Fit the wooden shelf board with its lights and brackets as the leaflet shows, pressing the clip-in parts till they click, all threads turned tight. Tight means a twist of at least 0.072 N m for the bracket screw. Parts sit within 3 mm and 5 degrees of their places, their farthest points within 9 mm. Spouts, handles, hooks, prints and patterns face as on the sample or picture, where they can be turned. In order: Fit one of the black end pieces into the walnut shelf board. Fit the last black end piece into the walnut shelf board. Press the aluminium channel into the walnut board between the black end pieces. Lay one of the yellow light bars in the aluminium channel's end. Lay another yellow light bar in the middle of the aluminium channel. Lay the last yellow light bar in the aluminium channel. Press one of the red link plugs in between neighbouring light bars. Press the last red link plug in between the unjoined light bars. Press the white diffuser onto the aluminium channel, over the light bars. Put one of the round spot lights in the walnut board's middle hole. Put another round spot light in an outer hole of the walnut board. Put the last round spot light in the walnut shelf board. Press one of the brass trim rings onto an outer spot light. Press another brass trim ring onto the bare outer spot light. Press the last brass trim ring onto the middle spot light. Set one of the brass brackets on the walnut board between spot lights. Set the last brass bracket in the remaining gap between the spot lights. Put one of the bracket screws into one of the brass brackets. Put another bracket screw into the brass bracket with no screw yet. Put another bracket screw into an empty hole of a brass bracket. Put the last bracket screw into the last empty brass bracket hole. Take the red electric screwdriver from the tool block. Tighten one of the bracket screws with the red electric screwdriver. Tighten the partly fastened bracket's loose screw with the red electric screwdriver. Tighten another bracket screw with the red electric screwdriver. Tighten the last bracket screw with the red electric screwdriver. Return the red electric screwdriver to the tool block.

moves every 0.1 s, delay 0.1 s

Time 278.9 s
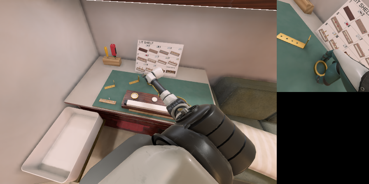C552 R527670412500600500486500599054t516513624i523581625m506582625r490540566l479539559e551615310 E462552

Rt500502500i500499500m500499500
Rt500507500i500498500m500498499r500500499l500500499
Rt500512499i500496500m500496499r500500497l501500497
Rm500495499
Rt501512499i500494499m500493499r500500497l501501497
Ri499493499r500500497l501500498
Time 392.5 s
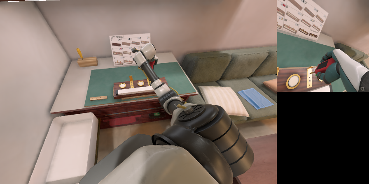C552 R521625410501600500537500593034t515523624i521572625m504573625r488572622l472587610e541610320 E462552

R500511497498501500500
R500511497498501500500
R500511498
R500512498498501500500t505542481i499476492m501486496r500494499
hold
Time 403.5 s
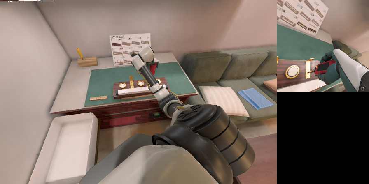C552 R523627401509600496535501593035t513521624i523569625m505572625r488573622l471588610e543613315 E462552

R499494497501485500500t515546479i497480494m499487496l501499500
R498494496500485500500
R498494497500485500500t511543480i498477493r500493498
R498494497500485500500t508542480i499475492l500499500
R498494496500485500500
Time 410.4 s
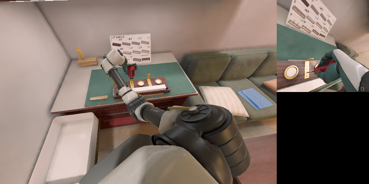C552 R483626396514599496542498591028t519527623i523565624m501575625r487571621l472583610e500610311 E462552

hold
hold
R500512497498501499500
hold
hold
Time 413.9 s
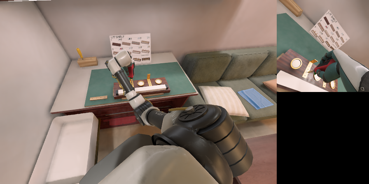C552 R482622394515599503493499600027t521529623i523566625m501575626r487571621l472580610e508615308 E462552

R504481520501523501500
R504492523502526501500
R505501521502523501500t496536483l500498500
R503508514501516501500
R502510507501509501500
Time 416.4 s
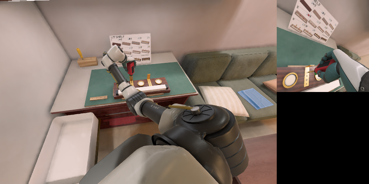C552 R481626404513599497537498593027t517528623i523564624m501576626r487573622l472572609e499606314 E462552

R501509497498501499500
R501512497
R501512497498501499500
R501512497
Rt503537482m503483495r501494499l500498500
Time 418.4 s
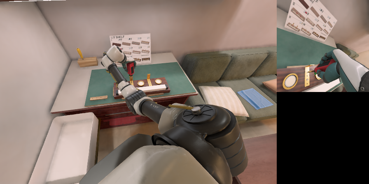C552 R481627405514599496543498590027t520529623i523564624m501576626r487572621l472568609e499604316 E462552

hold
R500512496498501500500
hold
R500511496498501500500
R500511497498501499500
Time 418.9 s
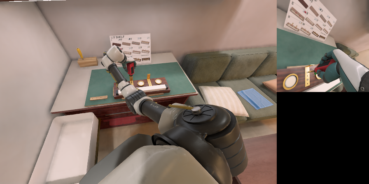C552 R481627405513599496544498590027t520529623i523564624m501576626r487572621l472568609e498604316 E462552

hold
R500510497499501500500
hold
R500498499500500500500
Rt506539482i497489496m502485496r501494499l501497500
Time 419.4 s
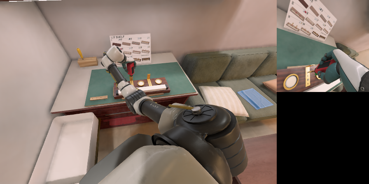C552 R481627405513599495543499590028t514525623i523560623m503575625r487573621l471570609e498604316 E462552

Rt507540482i497489495m502485496
hold
hold
R501497498501495499500
R501495496501488499500
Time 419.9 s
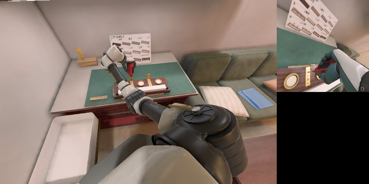C552 R481627404513599495542499591028t514525623i523561623m503575625r487573621l471570609e498604316 E462552

R500494496501484499500
R500494495501482499500
R499494495501482499500t503537483i498484494m502483495
R500494494501481499500
R499496494500482499500
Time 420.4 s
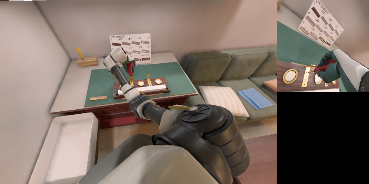C552 R481626403514599500515498599027t520528623i523564624m502576626r487572621l472568609e503609312 E462552

R500496496500483499500t499536483i497483493m503482494r501494499
R500497497500488500500
hold
R499497498500499500500t498536483l502500500
hold
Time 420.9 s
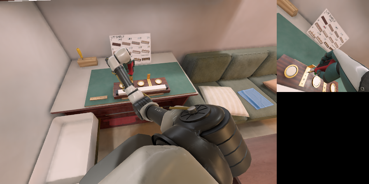C552 R481626402515599503495498600027t519528623i523564624m502576626r487572622l472568609e507612311 E462552

hold
R500486497t497536483l501498500
R501474494
R502465482
R503467468
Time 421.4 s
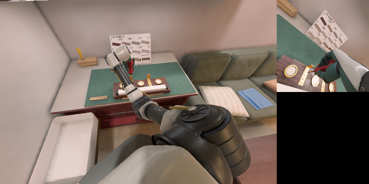C552 R481620401515599503495498600027t518528623i523564624m502576626r487572622l472568609e506611312 E462552

R505477454
R506487449t496536483
R506496452
R505498462
R503499477
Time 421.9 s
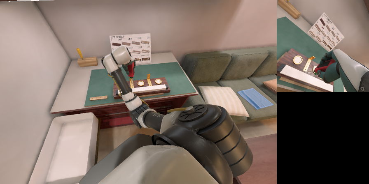C552 R484613380514599503495497600027t518528623i523563624m502576626r487572622l472568609e504618301 E462552

hold
hold
Rt495536483i498484494
hold
B501499502
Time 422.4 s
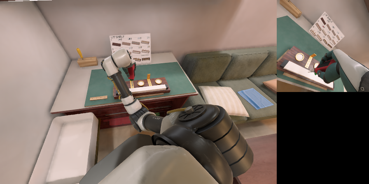C552 R484613377515599503495498600027t517527623i523563624m502576626r487572622l472568609e504619299 E462552

B504496510
B510493520
B515489532
B521485542
B525481551
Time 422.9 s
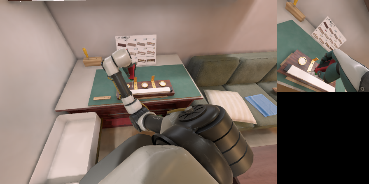C552 R484613378514599503495498600027t516527623i523562624m502575626r487572622l472569609e504619301 E462552

B529478559
B533476567
B536475574
R498498499 B538474578
B540472581
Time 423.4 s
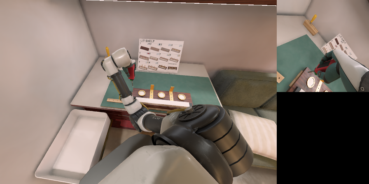C552 R484613378515599503495498600027t516527623i523562624m502575626r487572622l472569609e505619297 E462552

Rt495537483i498486495 B541471582
B542471583
B541472582
B539473579
B536475573
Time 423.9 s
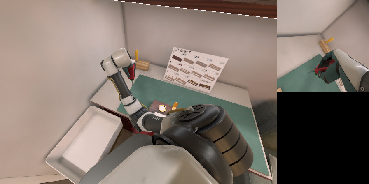C552 R484614377515599502495498600027t515526624i523562624m502575626r487573622l472569609e503619298 E462552

B533477567
B530479561
B526481553
B521484543
B516488534
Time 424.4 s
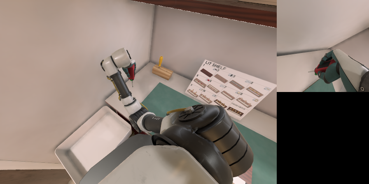C552 R484614377515599502495498600027t515526624i523562624m502575626r487573622l472569609e503619298 E462552

B510492523
B505496512
hold
hold
hold
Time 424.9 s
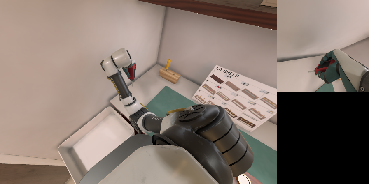C552 R484613377515599503495498600027t515526624i523561624m502575626r487573622l472569609e503619298 E462552

hold
R501498501
R511498505500501500500
R523497510500503500500
R539497518500505500500
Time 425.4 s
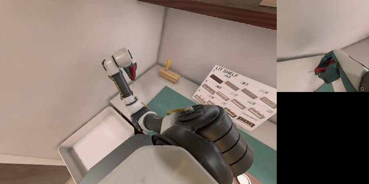C552 R487614379515599502496498600027t515526624i523561624m502575626r487573622l472569609e505619300 E462552

R549496524500506500500
R554496527501506500500
R555496528501506500500
R554497527500506500500
R554496527500506500500
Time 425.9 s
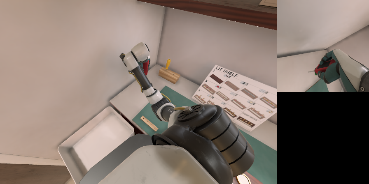C552 R512614392514599501507498600027t515526624i523561624m502575626r487573622l472569609e538615314 E462552

R554496526501506500500i498488495l501498500
R554496527501506500500i498491496
R554496527501507501500i499497499l501497500
R554496528500507501500
R555496527500507500500
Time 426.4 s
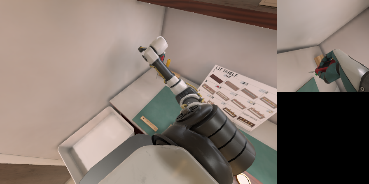C552 R538613406513599499517499598025t513527623i521556622m502576626r487573622l470569610e566599319 E462552

R554496527501506500500
R554496527501506499500
R554496527501506499500t499537483i499497499m502481494r501492498
R554497527500506499500
R553497527501506500500
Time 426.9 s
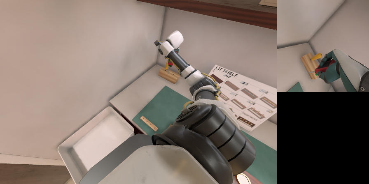C552 R565613420513599498527499596025t513527623i521556622m502576626r487573622l470569610e575587322 E462552

R548501525501506500500
R541504521501505499500
R525510512500503499500
R512511505
R502508500t500537482i500498499l503498499
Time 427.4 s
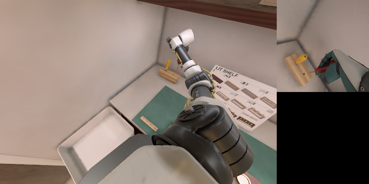C552 R582617429512599497534499594025t513527623i521556622m502576626r487573622l470569610e569585327 E462552

hold
hold
hold
hold
hold
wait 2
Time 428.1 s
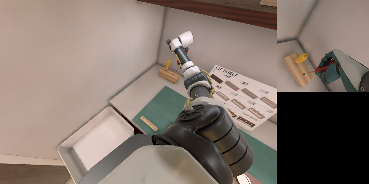C552 R582618429512599497534499594024t514528623i522557622m502577626r487573622l471570609e568586327 E462552

hold
Rt499536483i499498500m502480493l501497500
hold
R500496497
hold
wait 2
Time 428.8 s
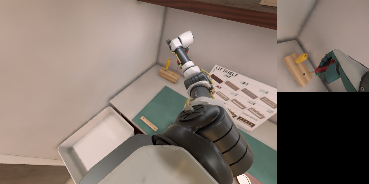C552 R582618429512599497534499594025t514528623i521558623m502577626r487573622l471569609e569586327 E462552

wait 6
R498497497
R496498496500501500500
R495499495500502500500
R495500495500502501500
R495500495501502501500
R494500495
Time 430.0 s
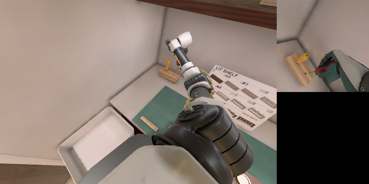C552 R580619428511599497536499593025t514528623i521558623m502577626r487573622l471569609e569587326 E462552

R494499495500502500500
R494500495500502501500
R495500497
R498502497
R500503498
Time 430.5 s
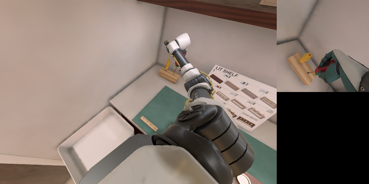C552 R578620427510599497538499592025t514528623i521558623m502577626r487573622l471569609e569588326 E462552

R500504498
R499503498
R499503498
hold
hold
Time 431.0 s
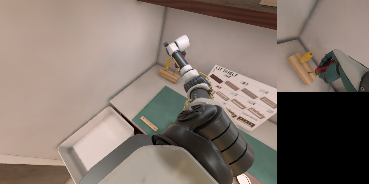C552 R578623427510599497538499592025t514528623i521558623m502577626r487573622l471569609e569589325 E462552

hold
R500505498
R500513498
R499521497
R499522498
R499521498
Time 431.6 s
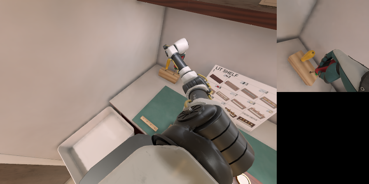C552 R578629427510599497538499592025t514528623i521558623m502577626r487573622l471569609e568591325 E462552

R500517498
R500510498
R500507497t499528489i500499499m502484495r500494498
Rt499510498i500499500m501494499r500498500l501499500
R500500498t500499500i500501500m500501500r500501500l500501500
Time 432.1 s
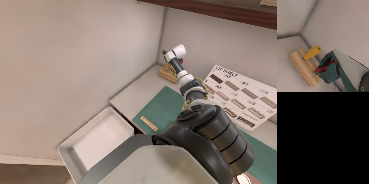C552 R578638427510599497538499592025t515528623i522558623m502577626r486573622l471569609e565594324 E462552

Rt499497500i500503501m500503500r501503500l500504500
Rt499496500i500506501m500505500r500505500l500505500
Rt500482500i500524502m501516499r501514500l501518500
Rt500480500i500533501m502517499r501515500l501520499
Rt501485500i499525500m502509499r501509500l502514498
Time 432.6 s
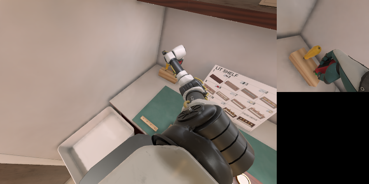C552 R578638427510599497538499592051t514515624i522573625m502589626r487584622l470583610e565594324 E462552

R499498498t500495500i499508500m501498500l502503499
Rm501493500
Rl501499501
hold
hold
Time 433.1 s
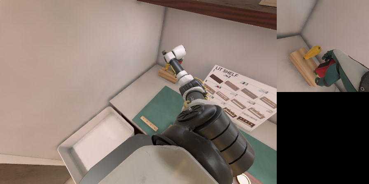C552 R578638427510599497538499592068t514506624i521588625m504588625r487589622l472590609e565594324 E462552

R500492498
R499485498
R500471498
R499461498
R500452498
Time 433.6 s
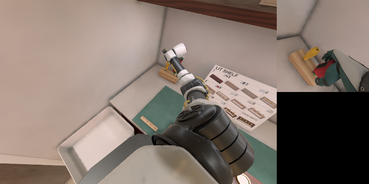C552 R578634427510599497538499592067t514506624i521588625m504588625r487589622l473590609e566593324 E462552

R499449498
R499453498
R499461499
R500473498
R500481498
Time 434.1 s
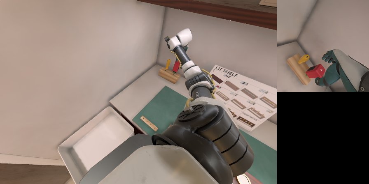C552 R578611427510599497538499592067t514506624i521588625m504588625r487589622l473590609e570584328 E462552

R499489498
hold
hold
hold
hold
hold
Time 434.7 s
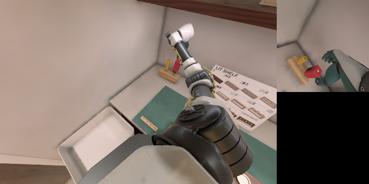C552 R578608427510599497538499592067t514506624i521588625m504588625r487589622l473590609e570584328 E462552

R500499499
hold
hold
hold
hold
hold
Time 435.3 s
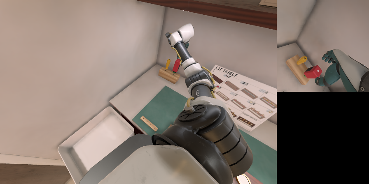C552 R578608428510599497538499592067t514506624i521588625m504588625r487589622l473590609e569584328 E462552

hold
hold
hold
hold
hold
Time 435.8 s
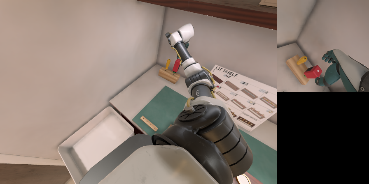C552 R578608428510599497538499592067t514506624i521588625m504588625r487589622l473590609e569584328 E462552

done
